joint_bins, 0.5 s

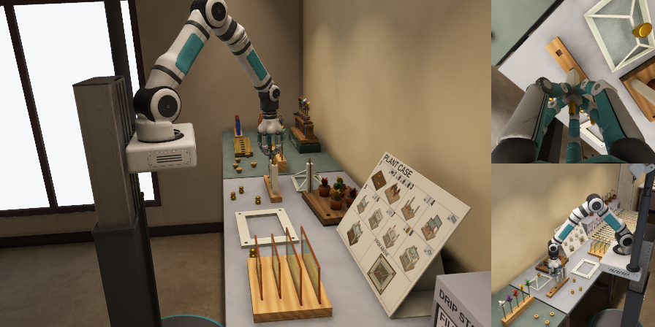R joints -35 34 108 1 38 130, 481 293 979, 0 0 -100, -10 -99 0, 15, tips 0 -18 145, 17 -4 145, 5 13 144, -6 13 145, -14 -3 145. Torso joints 790. Base. Camera 158 -1187 1430, 14 94 -31, 99 -16 -5

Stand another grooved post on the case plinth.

157 126 97 128 161 94 36 128 132 124 125 129 122 125 125 122 131 125 122 132 129 122 128 128 128 128
